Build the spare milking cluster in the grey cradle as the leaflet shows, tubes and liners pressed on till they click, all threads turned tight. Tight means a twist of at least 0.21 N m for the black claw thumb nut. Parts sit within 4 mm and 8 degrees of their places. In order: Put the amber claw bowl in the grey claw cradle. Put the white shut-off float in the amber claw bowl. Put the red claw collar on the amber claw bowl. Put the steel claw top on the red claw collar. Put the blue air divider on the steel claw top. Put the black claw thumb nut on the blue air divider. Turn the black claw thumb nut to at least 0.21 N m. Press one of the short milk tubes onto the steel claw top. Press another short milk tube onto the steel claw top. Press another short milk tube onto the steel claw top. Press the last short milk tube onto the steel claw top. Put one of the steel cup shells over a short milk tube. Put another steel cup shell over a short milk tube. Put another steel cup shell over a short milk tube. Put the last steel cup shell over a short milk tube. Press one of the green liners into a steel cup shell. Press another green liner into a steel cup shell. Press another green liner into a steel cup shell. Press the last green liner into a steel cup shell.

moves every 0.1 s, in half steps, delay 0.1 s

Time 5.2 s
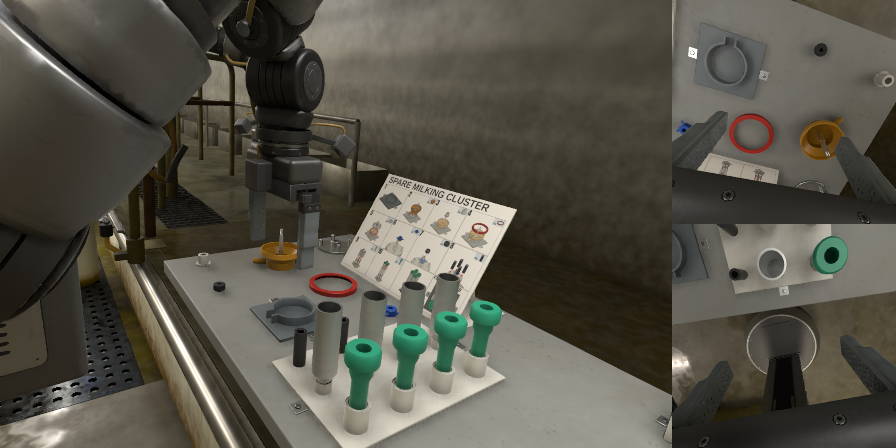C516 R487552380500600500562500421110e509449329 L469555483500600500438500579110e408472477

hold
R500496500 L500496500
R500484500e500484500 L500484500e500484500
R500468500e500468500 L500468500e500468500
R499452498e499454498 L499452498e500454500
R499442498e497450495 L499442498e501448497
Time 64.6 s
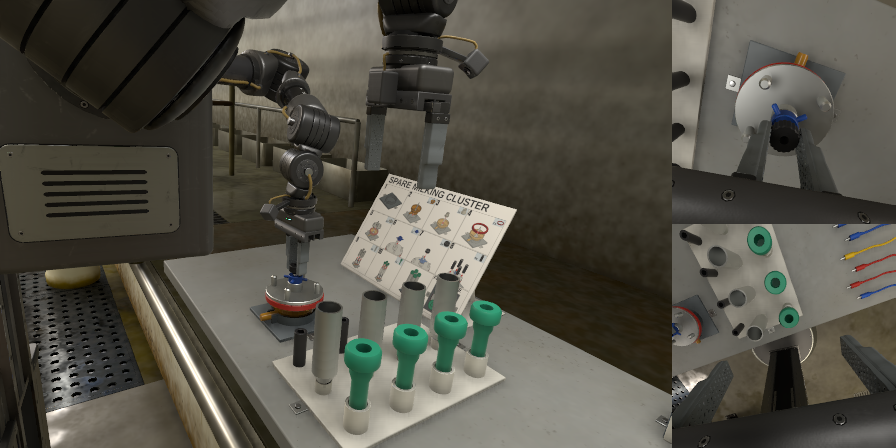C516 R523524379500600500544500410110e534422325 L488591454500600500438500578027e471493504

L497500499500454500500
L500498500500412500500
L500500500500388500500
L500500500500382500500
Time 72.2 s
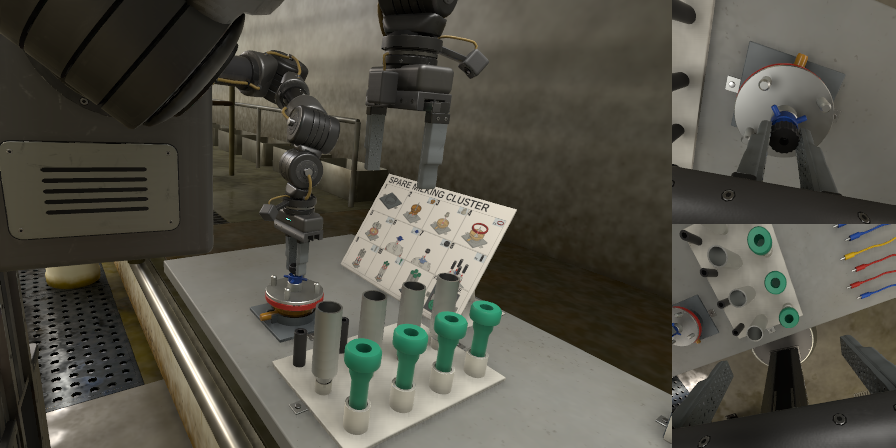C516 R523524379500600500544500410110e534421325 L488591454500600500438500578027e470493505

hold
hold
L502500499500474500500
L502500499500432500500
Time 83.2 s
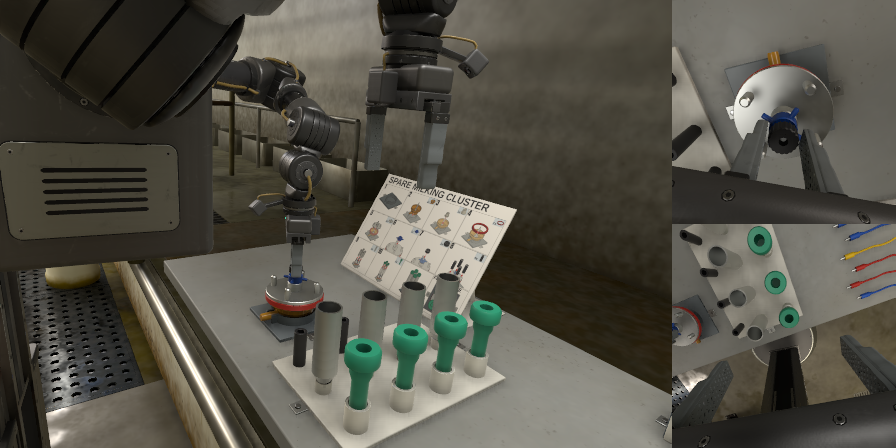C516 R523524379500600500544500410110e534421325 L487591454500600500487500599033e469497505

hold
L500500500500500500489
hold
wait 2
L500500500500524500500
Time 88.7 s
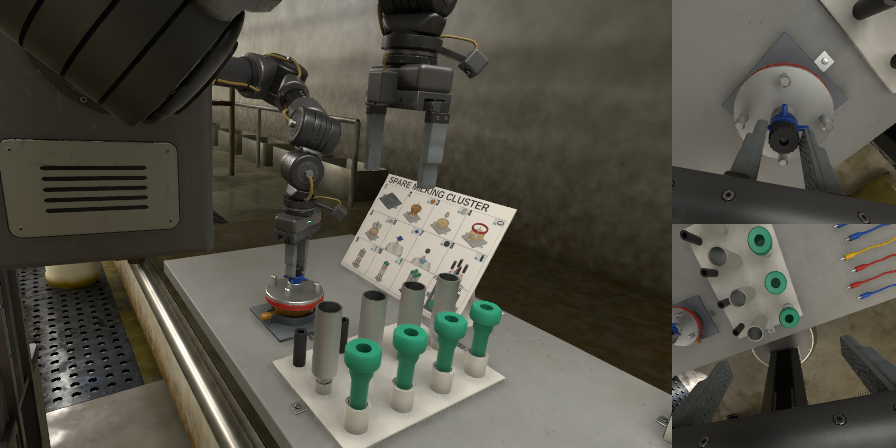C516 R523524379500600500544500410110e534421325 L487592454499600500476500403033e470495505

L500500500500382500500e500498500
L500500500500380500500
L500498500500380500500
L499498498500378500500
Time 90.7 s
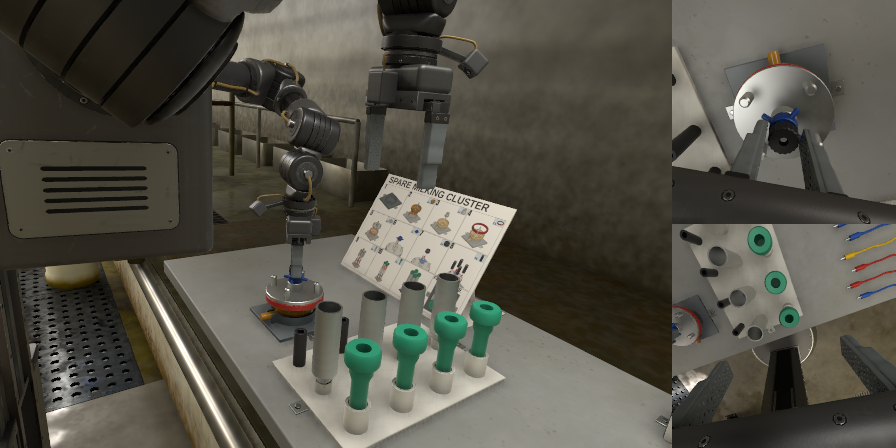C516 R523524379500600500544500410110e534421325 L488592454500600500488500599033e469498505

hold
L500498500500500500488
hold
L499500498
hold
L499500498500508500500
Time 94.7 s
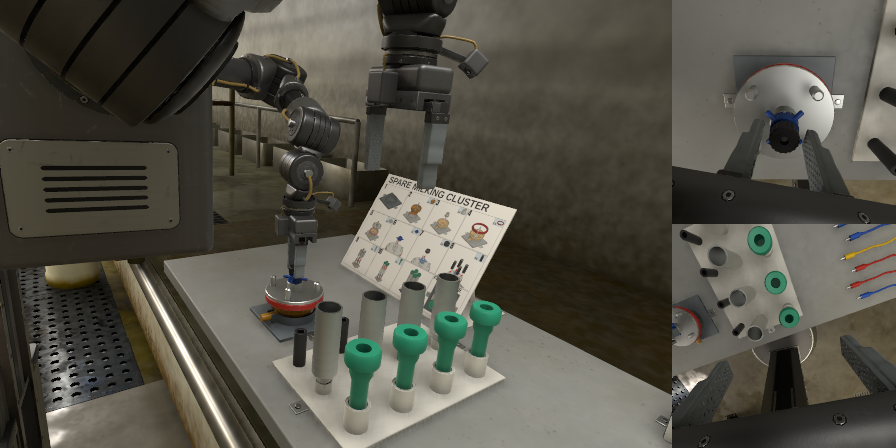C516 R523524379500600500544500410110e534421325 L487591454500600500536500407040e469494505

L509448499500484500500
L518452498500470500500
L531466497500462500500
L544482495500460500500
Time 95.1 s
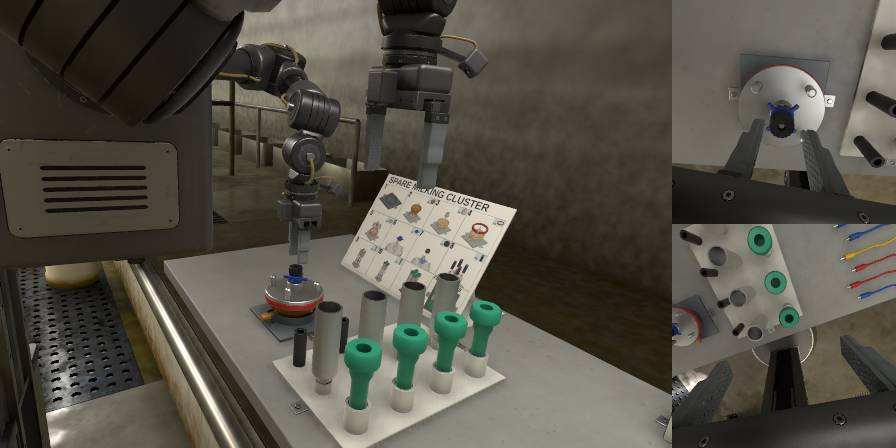C516 R523524379500600500544500410110e534421325 L489582453500600500545500411040e469488505

L552496495500460500500
L553504494500460500500e526496481
L552510495500460500500
L552512495500460500500
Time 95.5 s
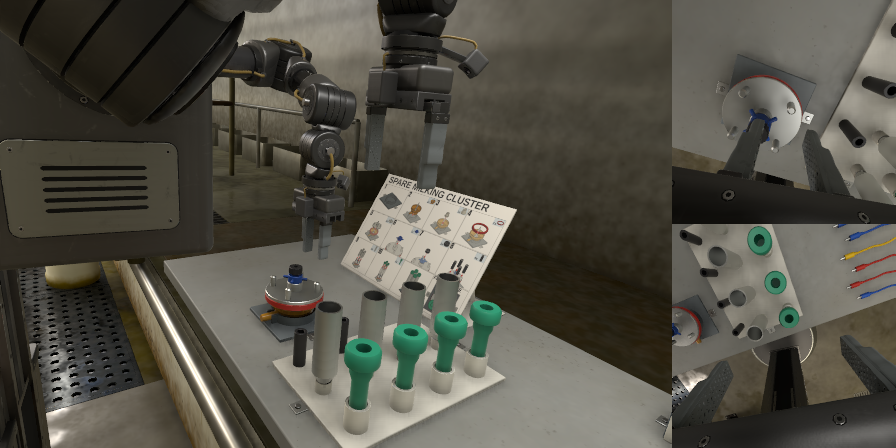C516 R523524379500600500544500410110e534421325 L498580452500600500568500427040e474486502

L552512495500460500500
L552512495500460500500
L552512495500460500500
L552512495500460500500
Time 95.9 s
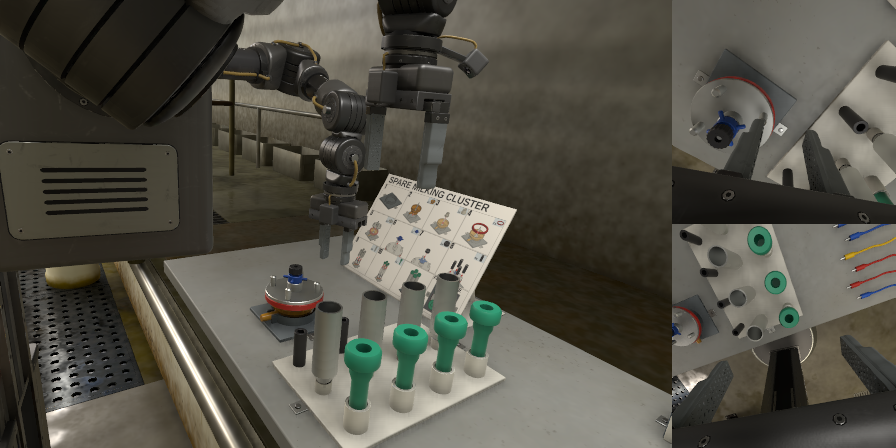C516 R523524379500600500544500410110e534421325 L509583452500600500585500448040e479488498

L552512495500460500500
L552512495502460499500
L551512493502460499500
L549512495500460500500
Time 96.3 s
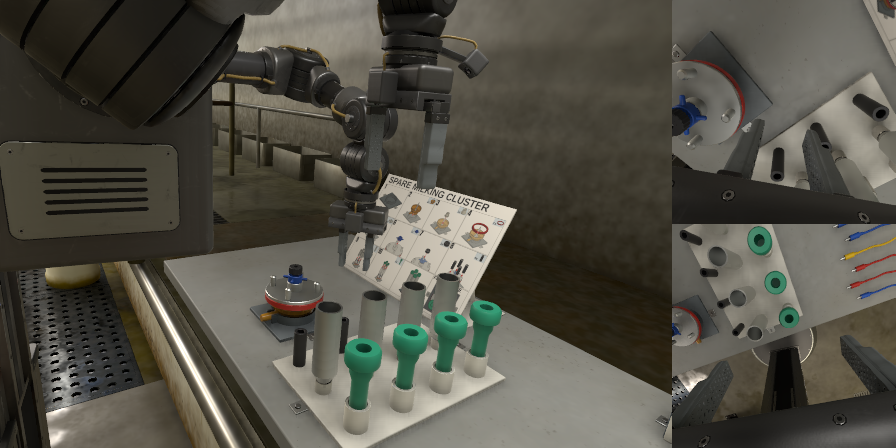C516 R523524379500600500544500410110e534421325 L519585451499600500596501473040e484491493

L550512496499460498500
L552514495499460498500
L552514495502460499500
L552512495502460499500e531510463
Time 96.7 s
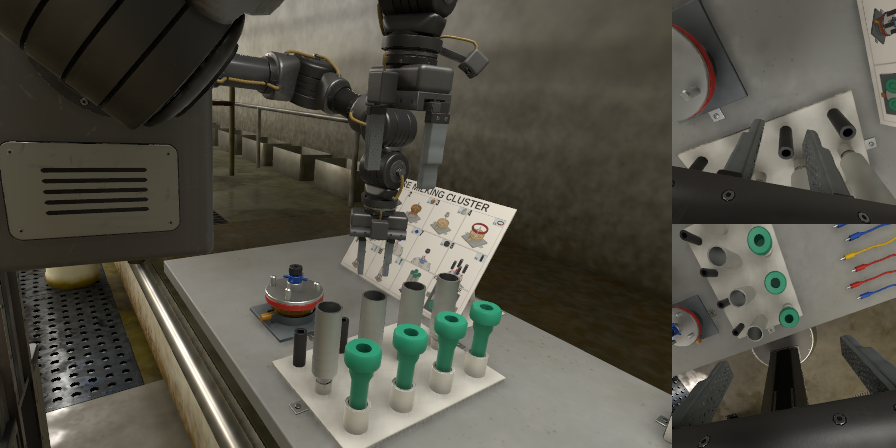C516 R523524379500600500544500410110e534421325 L529588450500600499600500501040e488495488

L552512495500460500500
L552512495500460500500
L552512495500462500500
L552512495502462499500
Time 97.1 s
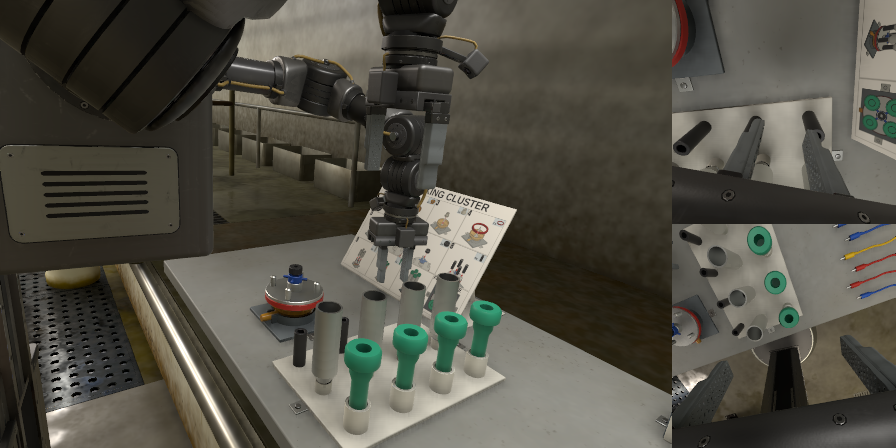C516 R523524379500600500544500410110e534421325 L541591448499600500595501531040e495498478

L550512496501462497500
L544510495499464498500
L528508496500476500500
hold
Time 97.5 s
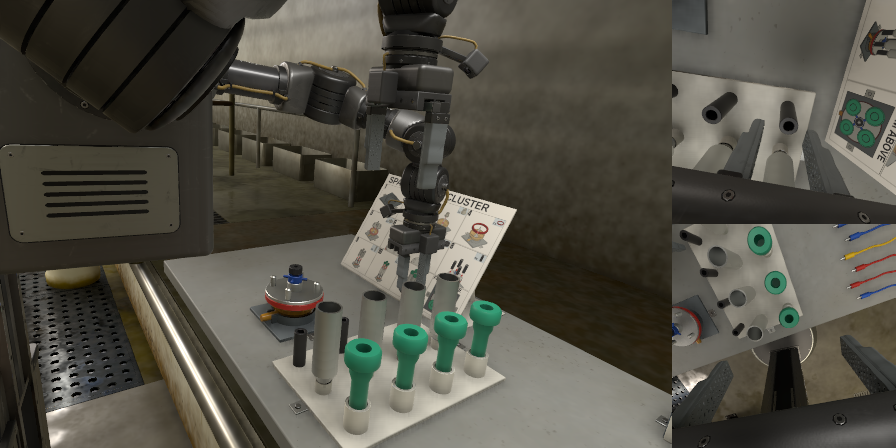C516 R523524379500600500544500410110e534421325 L549593448500600499586500552040e498501472

L503500501
hold
hold
L500526500
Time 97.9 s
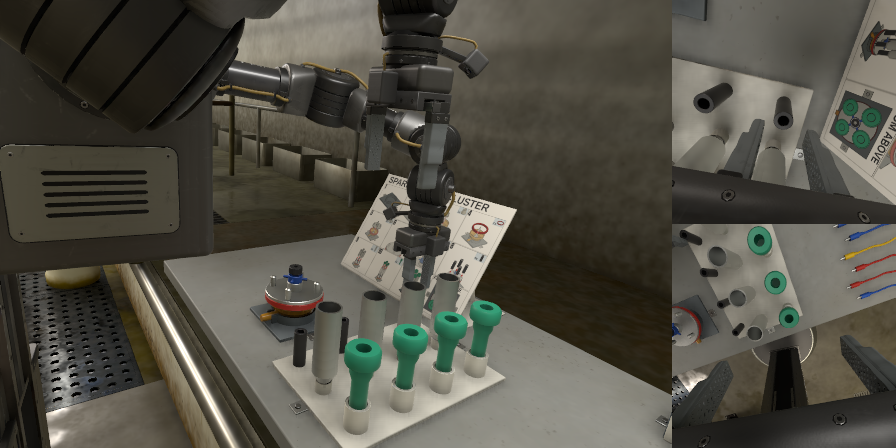C516 R523524379500600500544500410110e534421325 L551593447500600500583500555040e499502470

L497552499
L497564499
L498552501
L500532500
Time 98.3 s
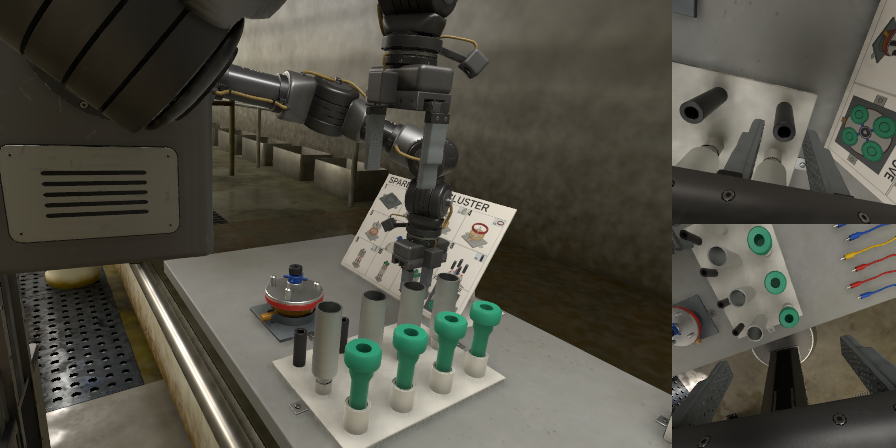C516 R523524379500600500544500410110e534421325 L550601447500600500583500555040e499507468

hold
hold
hold
L500500500500500500469
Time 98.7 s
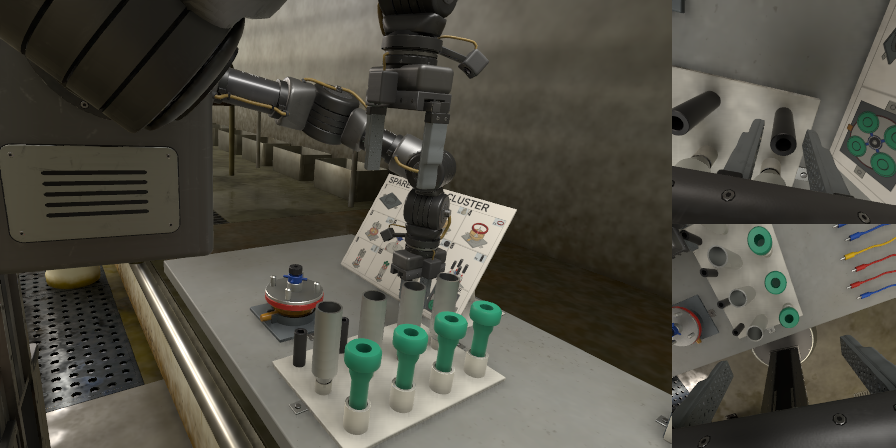C516 R523524379500600500544500410110e534421325 L550605447500600500583500555040e499510467

hold
hold
hold
hold
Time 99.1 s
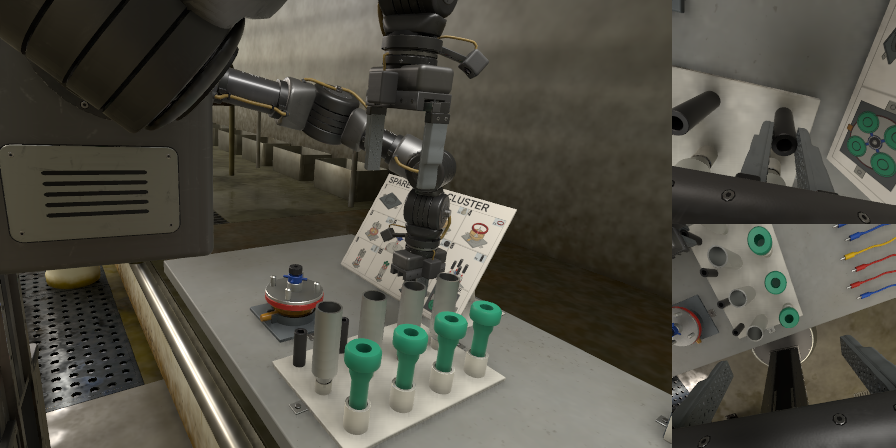C516 R523524379500600500544500410110e534421325 L550605447500600500583500555022e499510467

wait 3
L500498500
L500496500
L498478501
L496450500
L480426506e487442539
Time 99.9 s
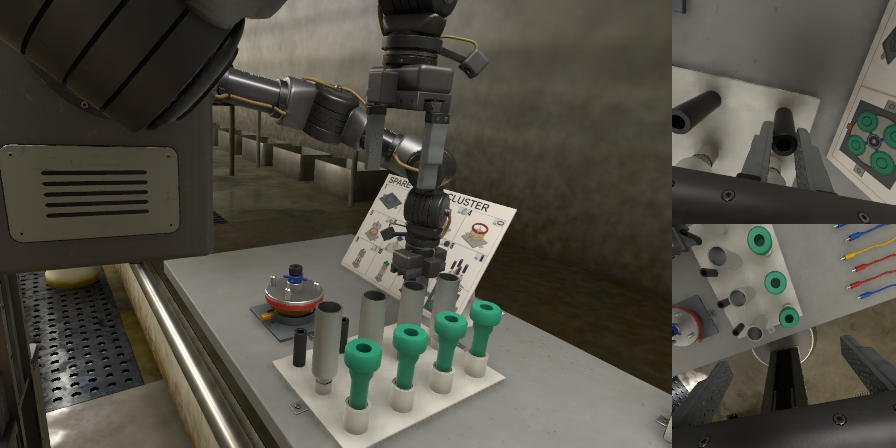C516 R523524379500600500544500410110e534421325 L550604447500600500583500555022e499509468

L452414514e472422563
L424420523500500500500e458416579
L403432527e446424585
L391448530e435444587
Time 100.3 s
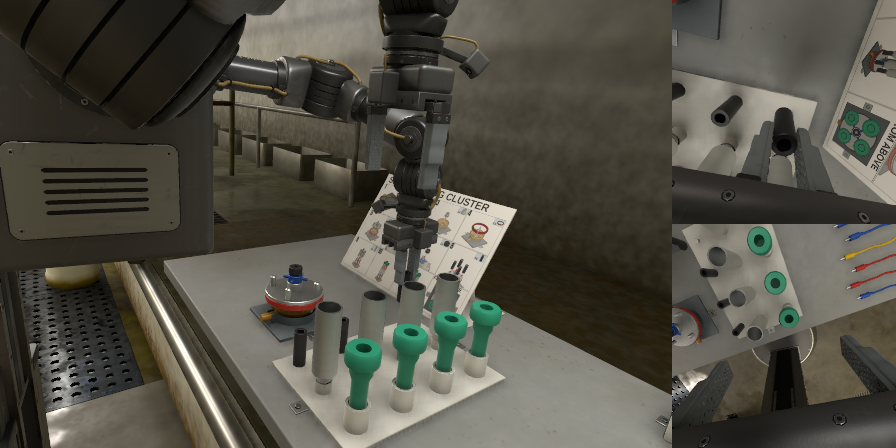C516 R523524379500600500544500410110e534421325 L543589450501600500583499555022e495495479

L386460533e429462582
L386474533
L383484533
L380494532
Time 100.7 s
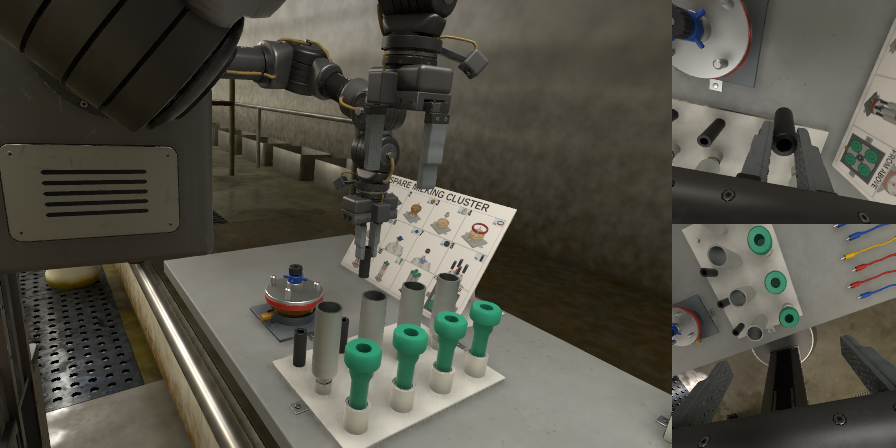C516 R523524379500600500544500410110e534421325 L521580456501600500583499555022e481487495

L380502535
L388508532
L406510525
L435508518e454500528
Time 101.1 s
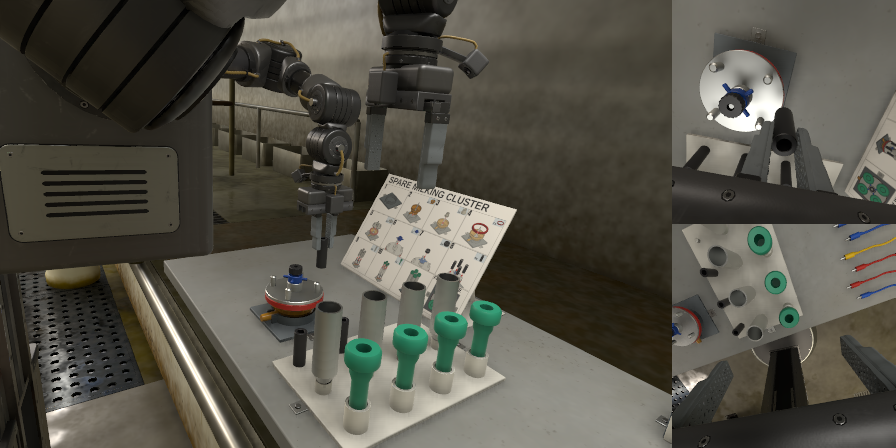C516 R523524379500600500544500410110e534421325 L498580463501600500583499555022e465487508

L469504508
hold
hold
L500500500
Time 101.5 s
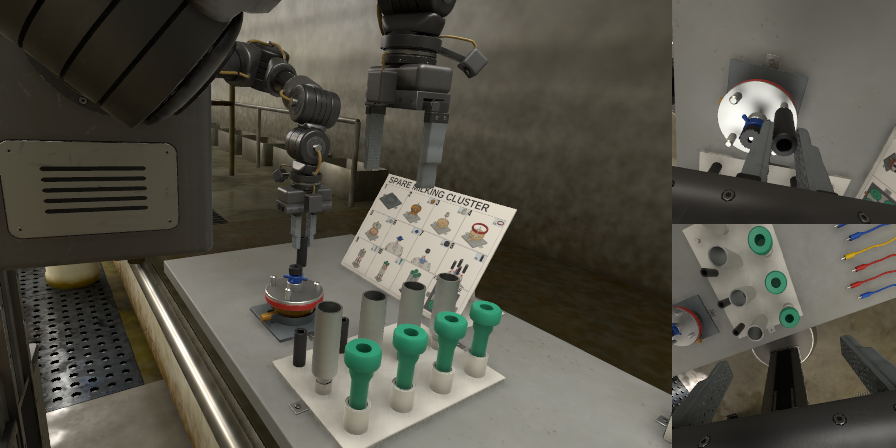C516 R523524379500600500544500410110e534421325 L490581465500600500583500555022e459487511

hold
L498508501
L500516500
L500526500
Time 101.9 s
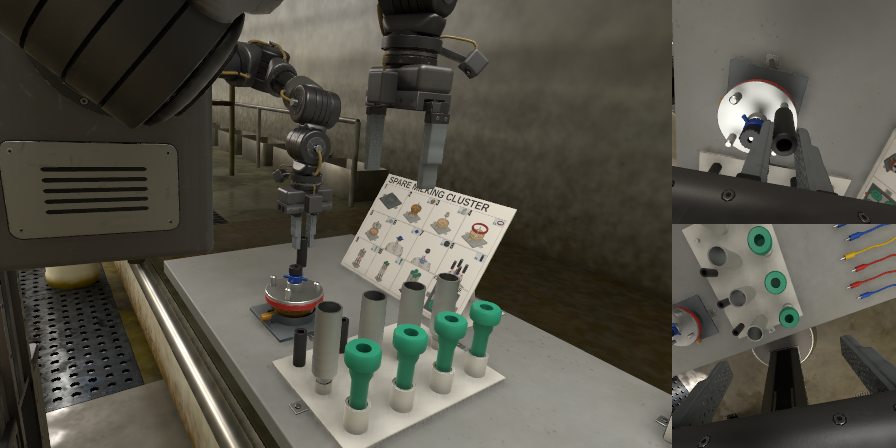C516 R523524379500600500544500410110e534421325 L490581465500600500583500555022e459488511

L501532502
L500536500
L500536500
L500534500
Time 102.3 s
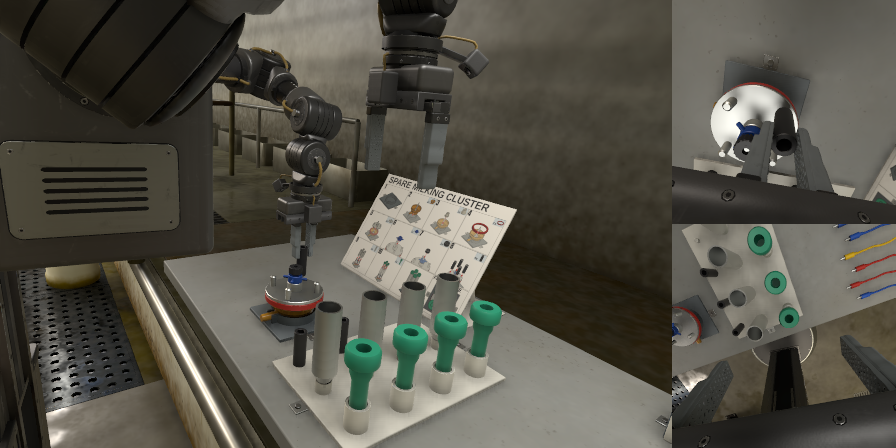C516 R523524379500600500544500410110e534421325 L490588465500600500583500555022e460494511

L500530500
L500528500
L500526500
L500516500
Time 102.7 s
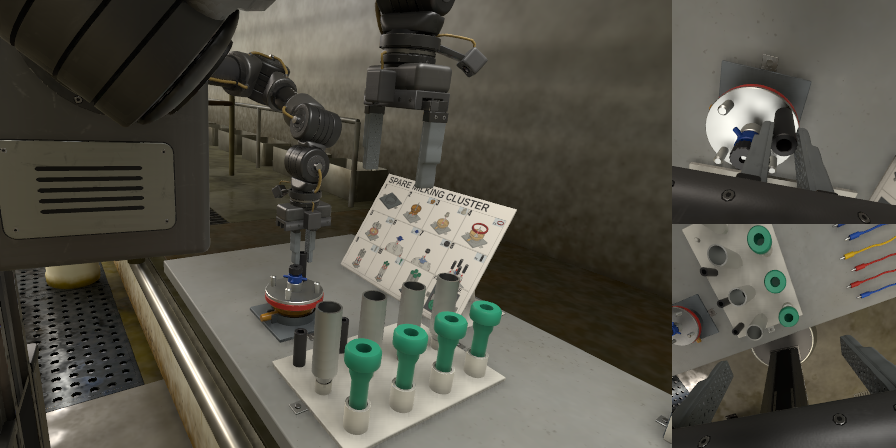C516 R522524379500600501544500410110e534421325 L490590465500600500583499555022e460495511

L500504500500500500500
L500502500
hold
hold
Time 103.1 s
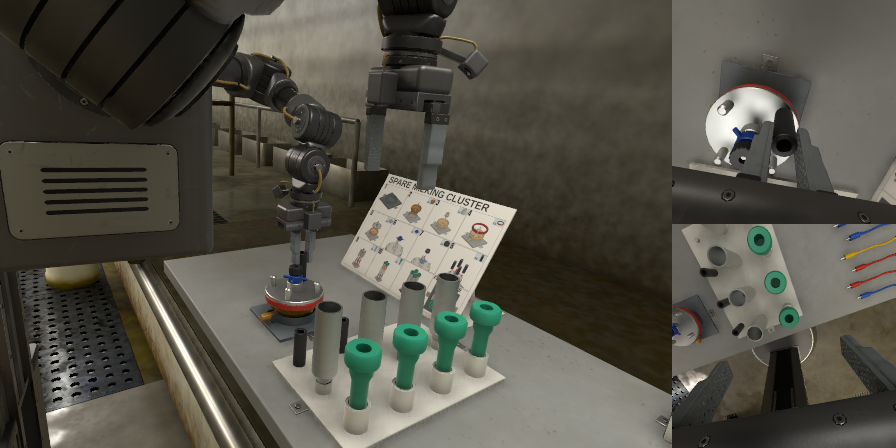C516 R523524379500600500544500410110e534421325 L490590465500600500583500555022e460495511

L500502500
hold
L500500500500500500513
hold
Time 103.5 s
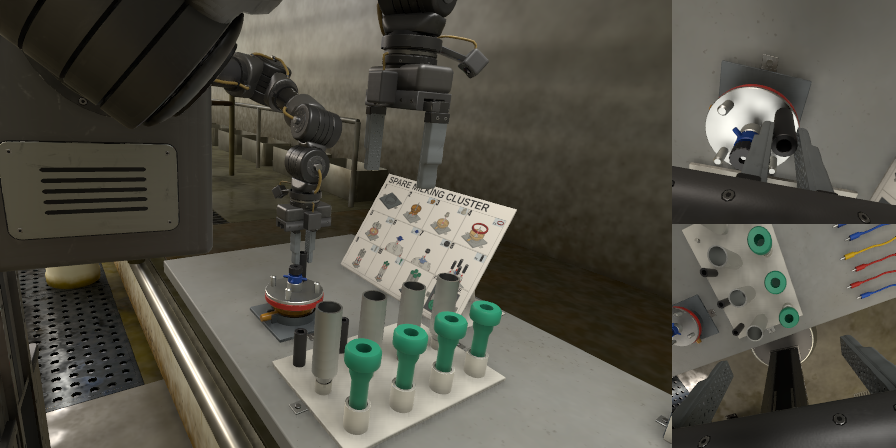C516 R523524379500600500544500410110e534421325 L490590465500600500583500555022e460495511

L500498500
hold
L500486500
L500468500
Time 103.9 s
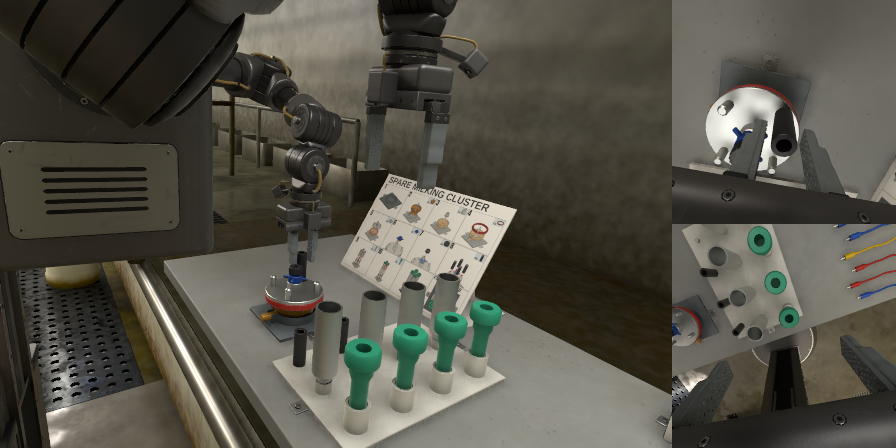C516 R523524379500600500544500410110e534421325 L490590465500600500583500555035e460495511

L507444496
L516424487e513426491
L535436473e541422471
L561474454e569460453
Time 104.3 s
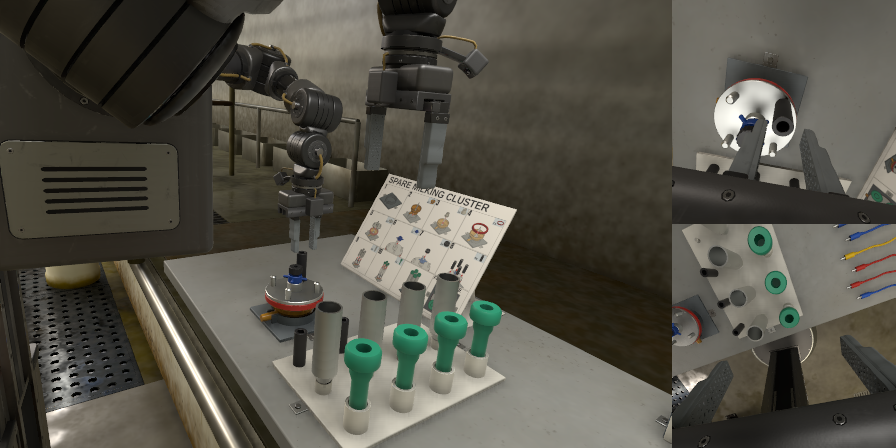C516 R523524379500600500544500410110e534421325 L491580465501600500583499555035e461487510

L582514442e586504442
L588536438e587526439
L587544439e582534435
L584544438e575538432
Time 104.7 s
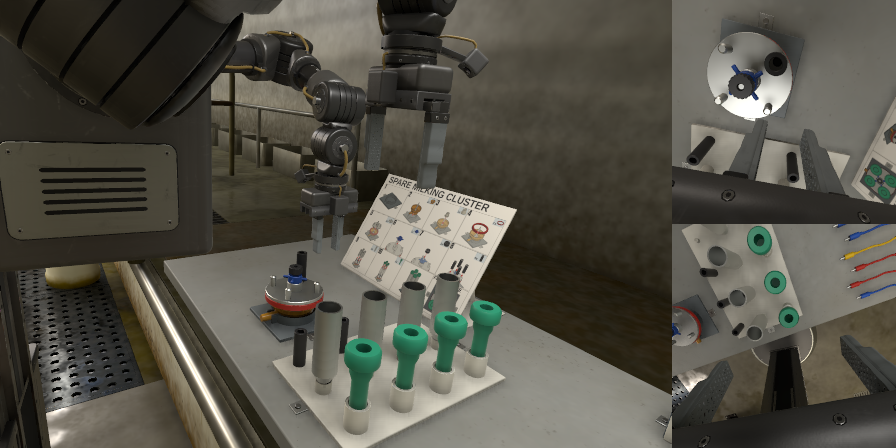C516 R523524379500600500544500410110e534421325 L505580454500600501583500555035e476483500

L584542438e570536431
L586542437e567536423
Re501500502 L577546443e554544429
L567552452e542552437
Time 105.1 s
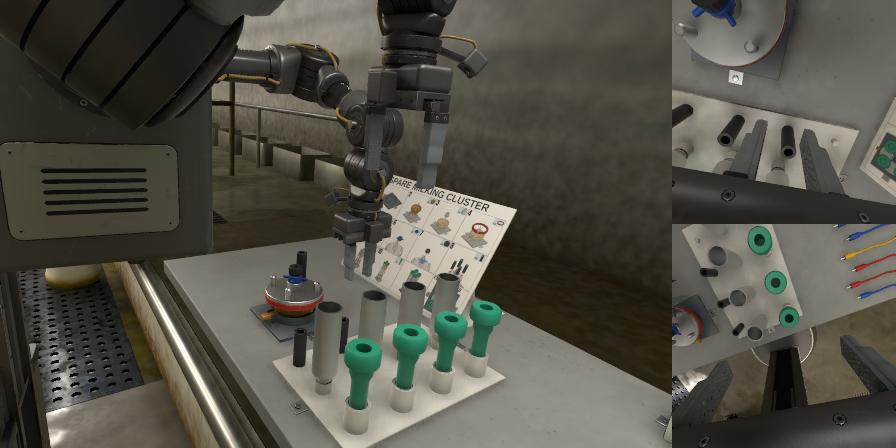C516 R523524379500600500544500410110e534421325 L522588442500600500583500555035e490491485

L548558467e530552450
L524562485499500498500e515546469
L505562497
L499558503
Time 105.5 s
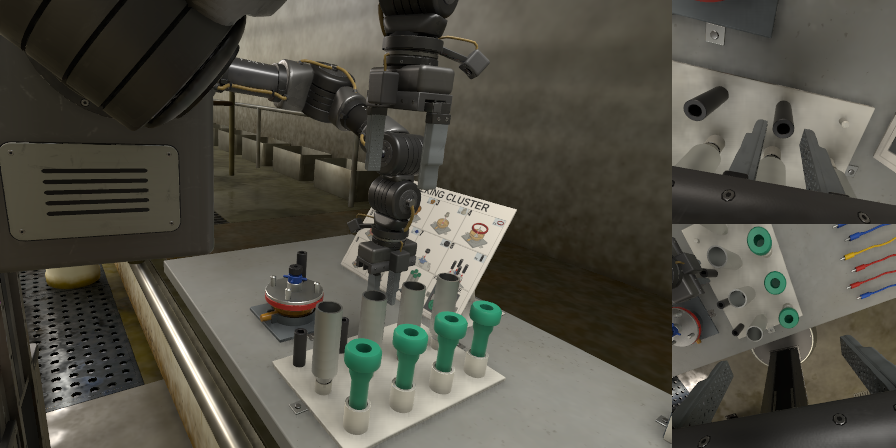C516 R523524379500600500544500410110e534421325 L532601435500600500583500555035e497502474

L498544501
L500524500
hold
hold
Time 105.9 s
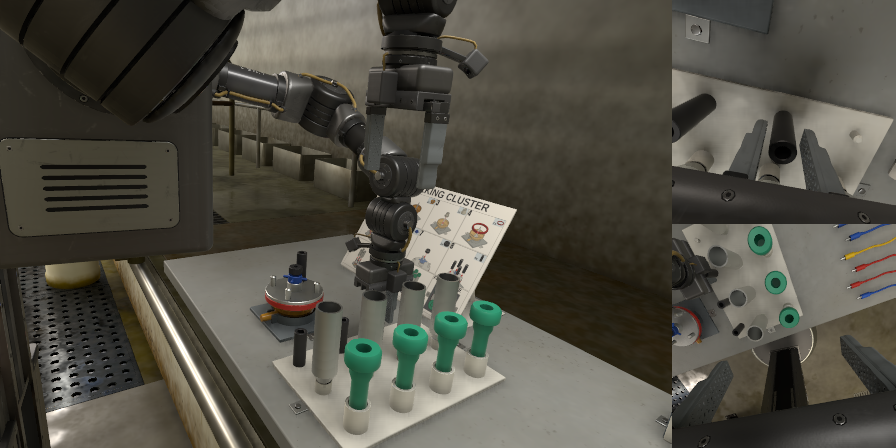C516 R523524379500600500544500410110e534421325 L532608435500600500583500555035e497507473

hold
L498498501500500500474
L497500502
hold
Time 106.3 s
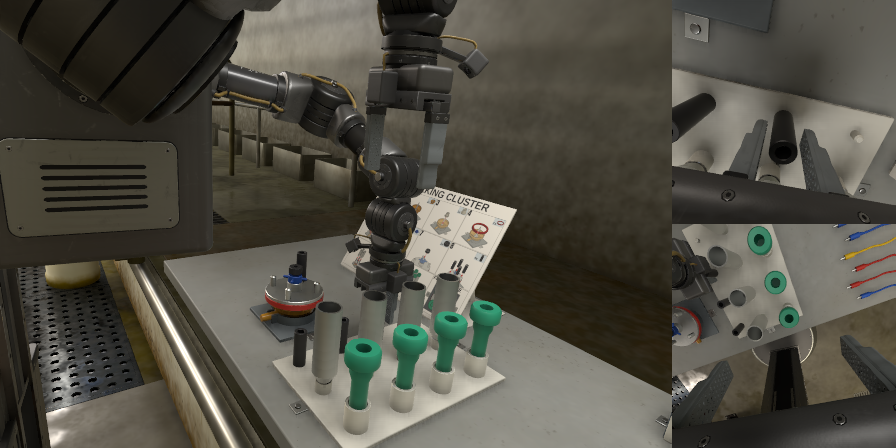C516 R523524379500600500544500410110e534421325 L532608435500600500583500555035e497507473

hold
L499498498
L499490498
L500468500
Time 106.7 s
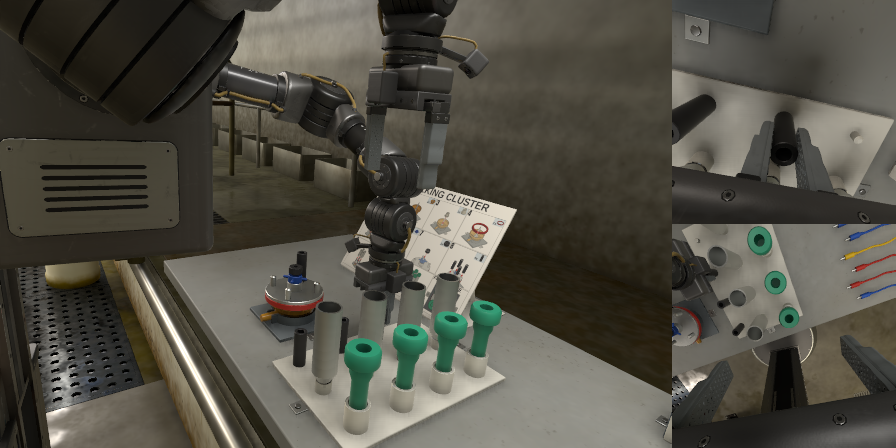C516 R523524379500600500544500410110e534421325 L531608435500600500583500555022e496507474

L500444500
L500418500
L500402500
L500406500e498432511
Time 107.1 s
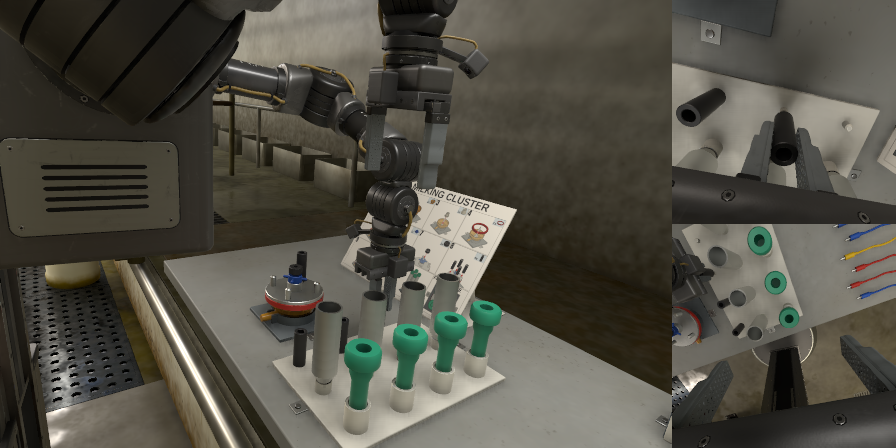C516 R523524379500600500544500410110e534421325 L531598435501600500583500555022e496500476

L500426500e498442508
L500456500
hold
hold
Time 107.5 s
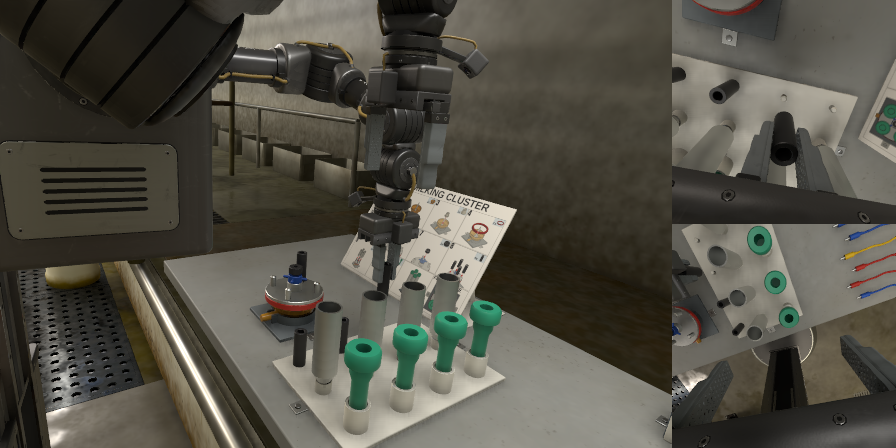C516 R523524379500600500544500410110e534421325 L531583435500600500583500555022e496489477

hold
hold
L500498500
R499490498e500490500 L500490500e500490500
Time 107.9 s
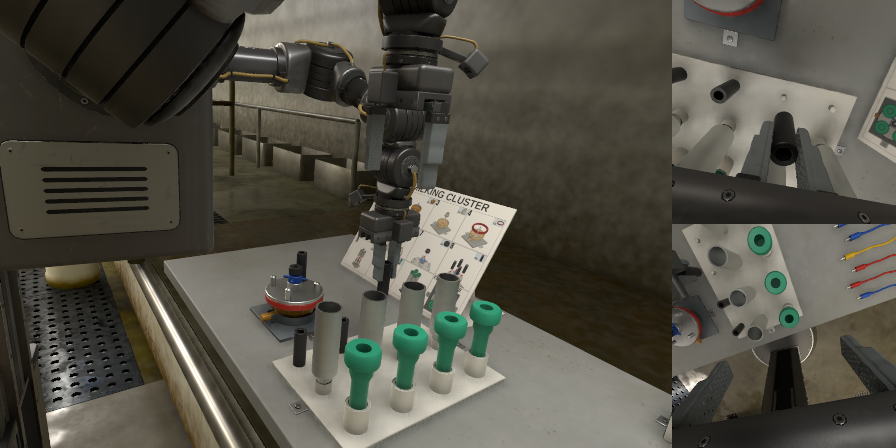C516 R523524379500600500544500410110e534421325 L531583435500600500583500555022e496489477

R500474500e500474500 L500474500e500474500
R500456500e499458498 L500456500e500458500
R500446500e498450497 L497444499e498448501
R499442498e497448495 L497442499e498446501
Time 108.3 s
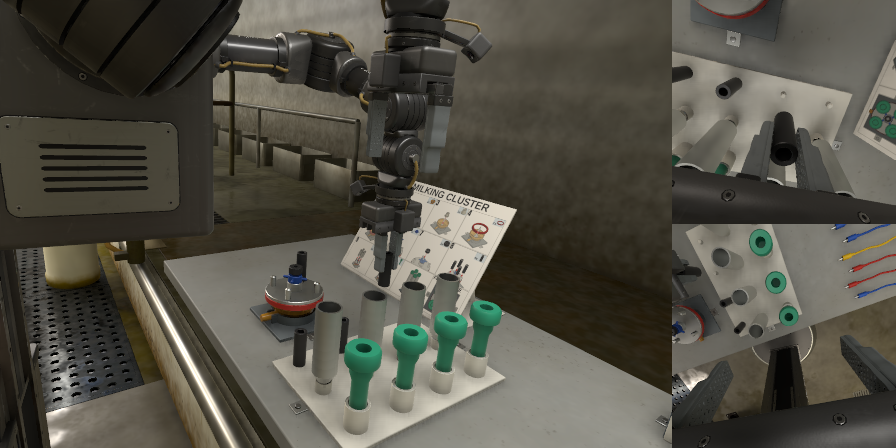C516 R523518379500600500544500410110e534417325 L532577435500600500583500555022e496485477

R497446499e498450497 L499448498e500450500
R500452500e500454500 L500454500e500454500
R500462500e503458505 L500462500e502458499
R500476500e505470508 L500476500e502472499
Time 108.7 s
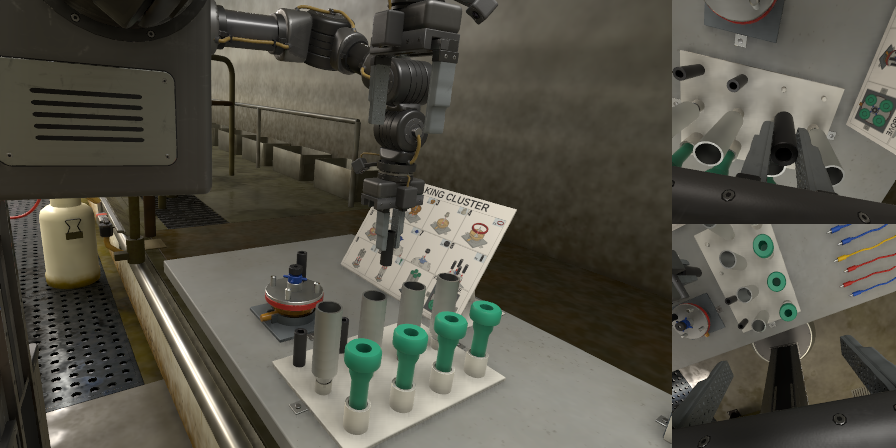C516 R523507379500600500544500410110e533405324 L531566435500600500583500555022e496472477

L500492500
R500500500
hold
hold
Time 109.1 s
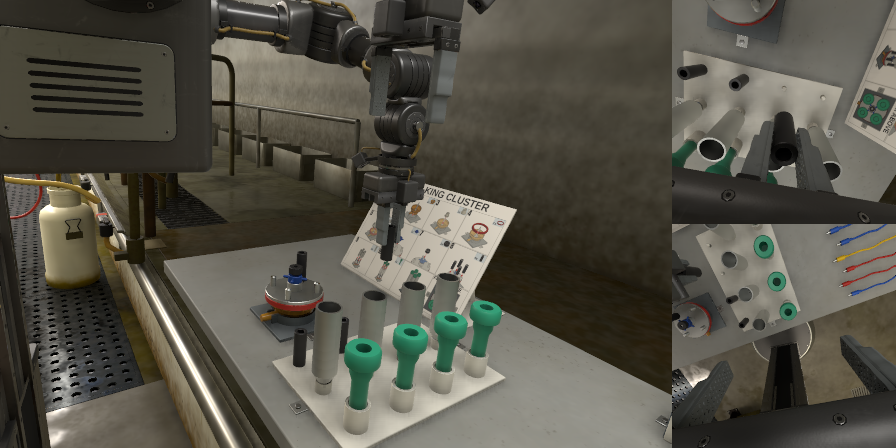C516 R523506379500600500544500410110e534403325 L531565435500600500583500555022e496471477

R500498500
B500500501
B497500509
B492500522
L497498502 B486500535
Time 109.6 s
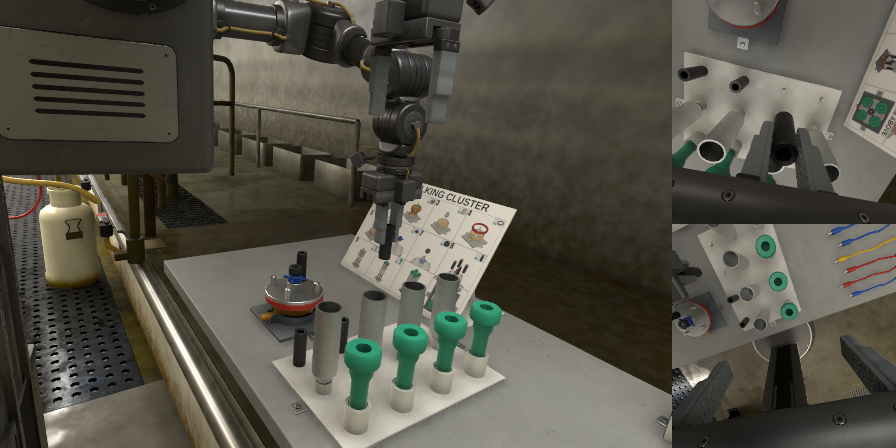C516 R523506381500600500546500411110e534403326 L529565437500600500582500557022e494471478

R491498504 B481499545
L492496503 B477499554
B475499559
R499498498 B474499565
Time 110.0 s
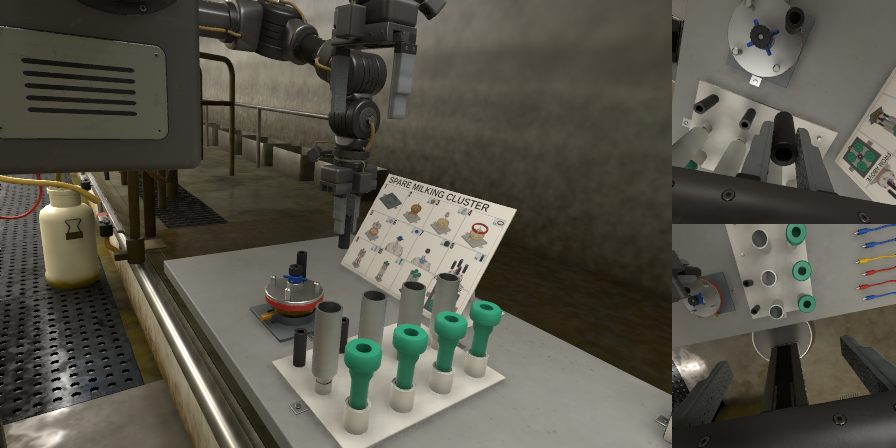C516 R510506392500600500559500420110e531403339 L508565448500600500572500569022e469471483

L501500497 B473499569
B473499567
B475499563
B479499557
